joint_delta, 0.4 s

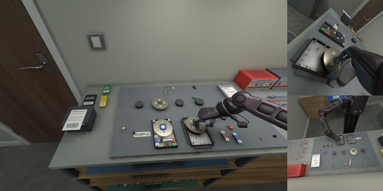R joints 77 74 -93 93 122 -58 -71, 438 -300 876, 0 0 -100, 25 97 0, 18, tips 14 17 92, 14 56 93, 5 38 53, -8 35 48, -18 35 43. Torso joints 641. Base. Camera 134 -7 1368, 73 -3 -68, -5 -100 0

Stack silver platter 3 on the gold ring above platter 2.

R498505500510491510503485t498504497i502491496m500500500r499501499l500500500
